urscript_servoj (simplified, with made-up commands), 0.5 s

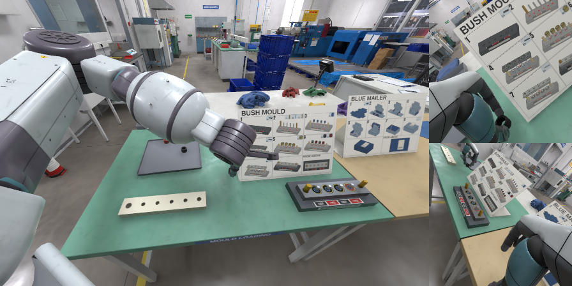R joints 114 63 -74 58 118 -88 -73, 776 -586 1031, -1 1 -100, 35 94 0, 45, tips 21 13 153, 21 103 155, 9 54 93. L joints 136 45 -114 138 55 -89 118, 578 131 946, 0 0 -100, -93 -38 0, 8, tips 21 -37 153, 24 -77 154, 9 -55 79. Torso joints 408. Base. Head 26 39. Camera 223 37 1370, 70 33 -64, 43 -90 0
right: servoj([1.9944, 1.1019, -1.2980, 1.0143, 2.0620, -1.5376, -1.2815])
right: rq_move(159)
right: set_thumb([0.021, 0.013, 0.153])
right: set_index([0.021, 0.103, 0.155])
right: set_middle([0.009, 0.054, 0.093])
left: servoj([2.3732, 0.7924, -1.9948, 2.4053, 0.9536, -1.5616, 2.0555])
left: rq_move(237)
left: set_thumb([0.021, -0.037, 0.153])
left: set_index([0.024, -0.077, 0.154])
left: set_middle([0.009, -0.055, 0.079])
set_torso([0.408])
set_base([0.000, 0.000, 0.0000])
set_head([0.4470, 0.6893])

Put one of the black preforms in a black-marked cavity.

right: servoj([1.9862, 1.1014, -1.3000, 1.0126, 2.0645, -1.5318, -1.2865])
right: rq_move(158)
left: servoj([2.3351, 0.5065, -1.8935, 2.2677, 1.0455, -1.5972, 2.1110])
left: rq_move(255)
left: set_thumb([0.022, -0.046, 0.150])
left: set_index([0.025, -0.068, 0.151])
set_torso([0.413])
